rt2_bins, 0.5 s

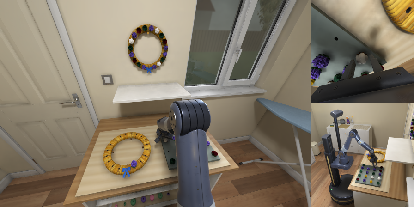R 558 -37 62, 29 -18 -94, 53 85 0, 45. Base. Head -10 30. Camera 30 138 691, 85 -15 -50, -17 -98 0

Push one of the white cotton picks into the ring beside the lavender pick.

0 127 128 124 128 129 128 172 128 128 128 128 128
